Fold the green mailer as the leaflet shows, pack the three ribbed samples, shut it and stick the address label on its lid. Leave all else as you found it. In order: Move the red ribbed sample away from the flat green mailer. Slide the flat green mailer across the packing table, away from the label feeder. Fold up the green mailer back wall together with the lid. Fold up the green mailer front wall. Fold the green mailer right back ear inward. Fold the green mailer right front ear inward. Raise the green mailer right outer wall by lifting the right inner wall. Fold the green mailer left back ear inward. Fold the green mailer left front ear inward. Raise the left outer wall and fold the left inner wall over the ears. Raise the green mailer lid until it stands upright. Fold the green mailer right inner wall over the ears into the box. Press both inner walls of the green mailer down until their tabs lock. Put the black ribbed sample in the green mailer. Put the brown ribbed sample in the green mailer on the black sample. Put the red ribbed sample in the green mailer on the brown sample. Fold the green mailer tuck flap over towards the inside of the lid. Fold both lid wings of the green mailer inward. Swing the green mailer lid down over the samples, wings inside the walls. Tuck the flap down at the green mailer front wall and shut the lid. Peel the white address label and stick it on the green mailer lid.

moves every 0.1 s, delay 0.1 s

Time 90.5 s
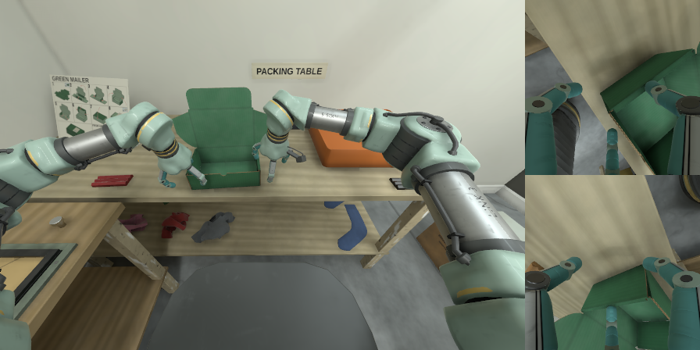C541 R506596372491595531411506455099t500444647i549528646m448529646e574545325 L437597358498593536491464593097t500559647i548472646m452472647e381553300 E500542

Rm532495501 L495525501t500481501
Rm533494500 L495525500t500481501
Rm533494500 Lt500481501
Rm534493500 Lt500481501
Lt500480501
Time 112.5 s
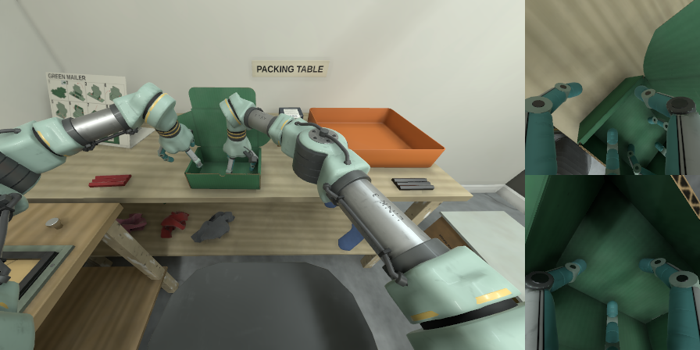C542 R476608378493599509401494484084t500450647i544525646m457524647e527551320 L434585374492591541519461590089t500546648i548472646m452472647e388542302 E500542

Ri521508500 Lt500509499
Lt500505499
hold
hold
L502500497500500499500
Ri521508500 L504506486498497496500
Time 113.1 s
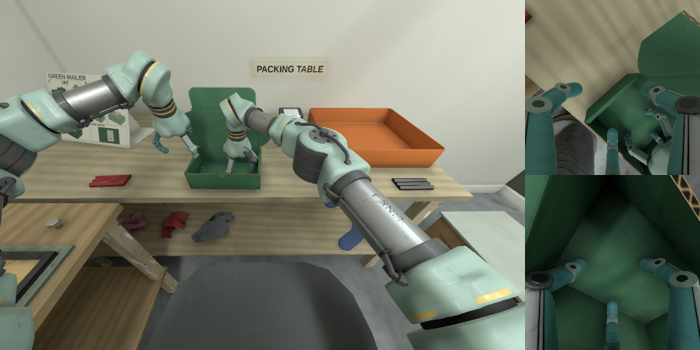C542 R476608378493599509401494484084t500450647i544525647m457524647e528551320 L434579373491594534518468593096t500556646i548472646m452472647e390537303 E500542

Rt500499499i520508500 L506514472495493493500
L507520462493490491500
L507523459492490490500
L506526468494492492500
Rt500498500 L504527480
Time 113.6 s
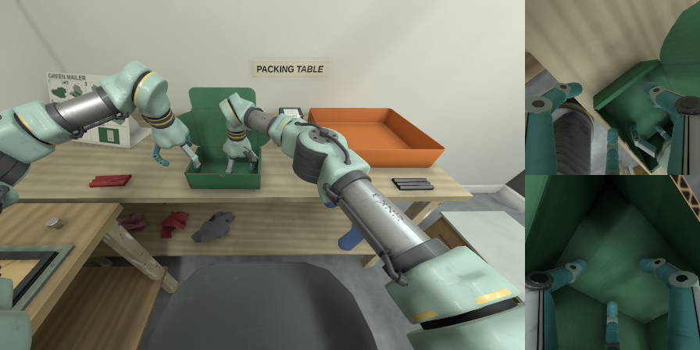C542 R476608378493599509401494484083t500451646i544525647m457524647e528551320 L436586361498596527505473596096t500556646i548472646m452472647e384544299 E500542

Ri520508500 L502524491498498498500
L501518497
Rt500498500 L501514499
Ri519508500 L501512499
L501512499
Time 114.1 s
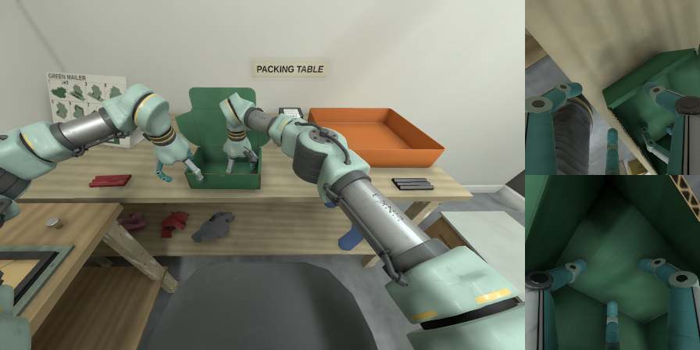C542 R476608378493599509401494484083t500451646i544525647m457524647e528551320 L437595357500597525502475597096t500556646i548472646m452472647e383549299 E500542

L501513499
L500516500
Rt500498501 L500518501t500498501
L500518501
Lt500496502
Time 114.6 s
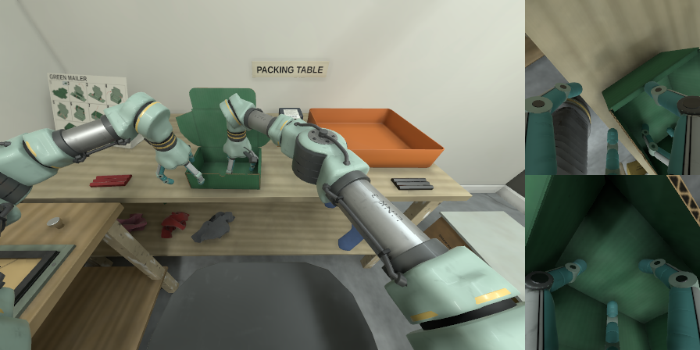C542 R476609379493599509402495483083t500450647i543525647m457524647e527551321 L437597358501596529502471596098t500559646i548472646m452472647e382551299 E500542

Rt500499500
Lt500495502
Rt500499499 Lt500494502
Lt500494502
R500503499t500496499i524508499m497502500 L500508499t500495501i497502501m502501500
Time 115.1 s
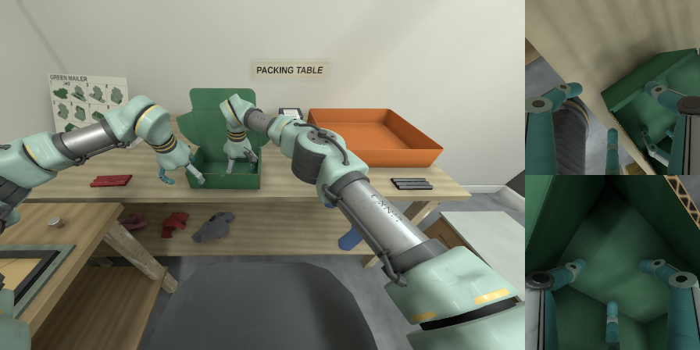C542 R476609379493599509402495483083t500451647i542525647m457524647e527551322 L437597359501595531501469595097t500558646i548472646m452472647e381551299 E500542

R500489499t500495500i524509499 L500496498t500489500i488507500m511506499
R500472499t500494499i524509498 L499484498t500481499i479513497m521512497
R501454498i513505498 L499471496t500474498i474515494m525515495
R503437494i488496501 L497461492495498500500t500499501i509496501m493496501
R506430488502499500500t500502500i481493501 L495454490498496500500t500511501m484491502
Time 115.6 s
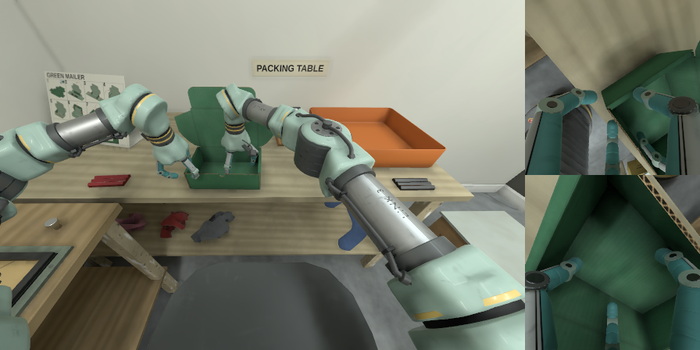C542 R476594377494599510401496484100t500445646i559531647m454526647e528543319 L436588356500597525501475597065t500544647i533481646m466481646e383545297 E500542

R514437484501496500500t500503501i483494501 L493460488498491499500
R527457479500493499500i491496500e538478505 L493470486498486498500m493496500
R539476476499490499500e555489508 L495480485497481498500
R549488472499487499500i498499500 L496485483497477497500
R561492465499483499500 L497487479496471497500
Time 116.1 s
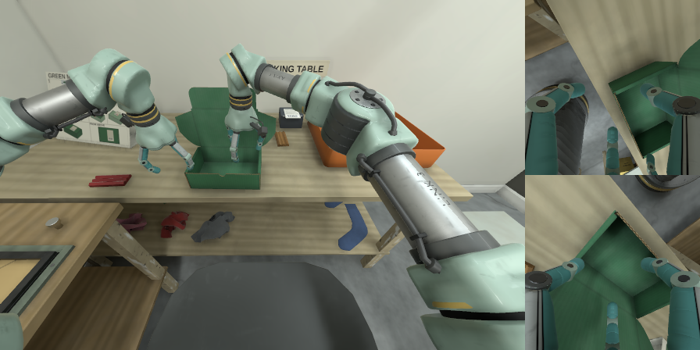C542 R487580370494599510404497474090t500447647i546526647m454526647e546533321 L434578351498598522481478596088t500552647i545474647m455474647e382539295 E500542

R570493458499480498500 L497488475496467496500
R577494454499478498500 L498488472495463496500
R579495453498477498500 L500488471495462496500
R580496454498477498500 L501488471495462495500
R581496454498477498500 L502488471495462495500
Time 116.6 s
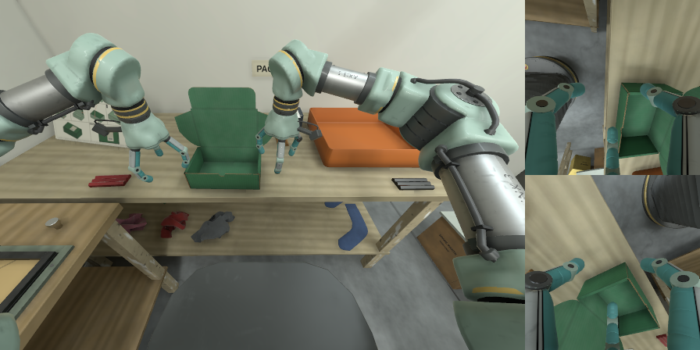C542 R520578351494600508417499444089t500447647i546526647m454526647e582531317 L432573339495599513431487572089t500552647i545474647m455474647e380537294 E500542

R581496454498477497500 L503488470495462495500
R581495454498477497500 L505487470495462496500
R580495454498477497500 L507487471495462496500e500495499
R580495455498477498500 L508487472495462496500e500493498
R580495455498477498500 L509487472495462495500e500494498
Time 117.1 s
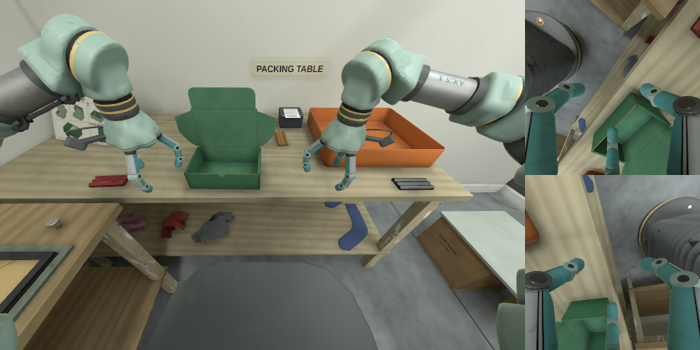C542 R550576335495600505437501422089t500447647i546526647m454526647e613530298 L434569328497600505405495531089t500552647i546474647m455474647e379535293 E500542

R572496459499479498500 L508488475495465495500e499494497
R549497471499486499500 L506491483497476497500
hold
R507499495499497499500
hold
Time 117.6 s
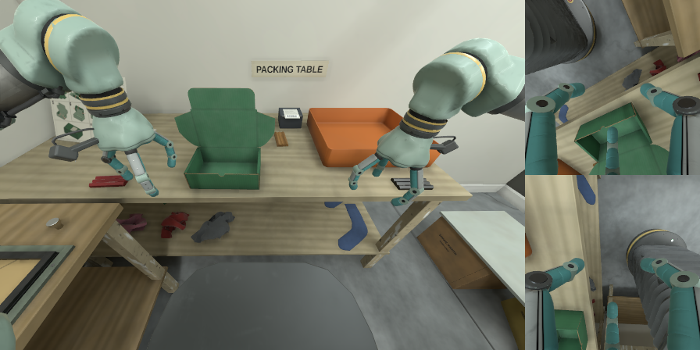C542 R569576324496600503453500412089t500447647i546526647m454526647e627531283 L436566322500600500400500500089t500552647i546474647m455474647e379534292 E500542

hold
hold
L500499498500500500500
hold
L499499498
hold
